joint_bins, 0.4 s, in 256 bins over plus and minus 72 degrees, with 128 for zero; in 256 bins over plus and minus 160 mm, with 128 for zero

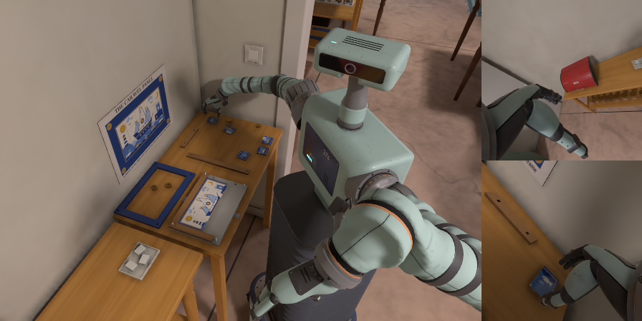R joints -19 63 17 51 101 -41 -14, 204 -784 49, 0 0 -100, 81 -59 0, 60, tips 13 3 105, 18 75 105, 4 75 105. L joints -12 114 54 95 140 -105 55, 377 413 576, 0 0 -100, -100 0 0, 81, tips 13 10 103, 18 -89 104, 3 -90 105. Torso joints 332. Base. Camera 511 601 1092, -23 -68 -70, -95 31 0

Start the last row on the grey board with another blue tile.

128 128 128 128 128 128 128 189 128 128 128 128 128 128 128 128 128 128 128 128 128 128 128 128 255 128 128 128 128 128 128 128 128 128 128 128 128 128
